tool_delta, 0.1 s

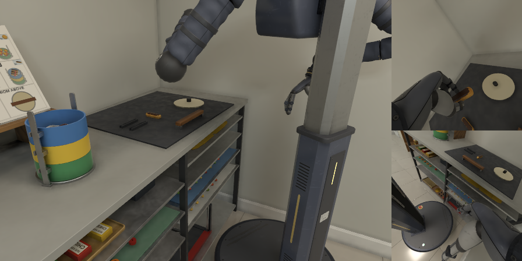R 458 374 1129, 15 92 -36, -97 21 12, 96, tips 15 -12 123, 21 106 124, 4 106 125, -13 107 122, -28 104 102. L -77 188 1256, -11 98 18, 49 21 -85, 10, tips 15 -30 124, 15 -65 125, 7 -45 67, -10 -41 59, -22 -41 54. Base. Camera 1253, 0 39 92, 100 0 0

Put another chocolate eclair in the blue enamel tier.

Rt500500500i500500500m500500500r500500500l500500500 L440514492500498489490t500493499i501507498m500500500r500500500l500500500 B500500500
